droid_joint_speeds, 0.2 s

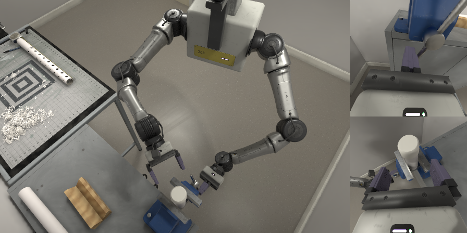R joints 83 15 -73 70 -102 42 0, 713 57 222, 51 69 -52, 80 -60 0, 93. L joints 51 38 -78 87 -51 -36 -67, 676 178 2, 96 -28 0, -28 -96 -5, 0. Torso joints 414. Base. Camera 889 201 978, -45 -25 -86, -42 90 -4

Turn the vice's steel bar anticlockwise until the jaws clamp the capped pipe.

[0.00, -0.01, 0.00, -0.01, 0.00, 0.00, 0.00, 0.01, -0.05, -0.19, -0.04, 0.01, 0.05, -0.17, -0.16, 0.99, 0.000, 0.000, 0.000, 0.00]
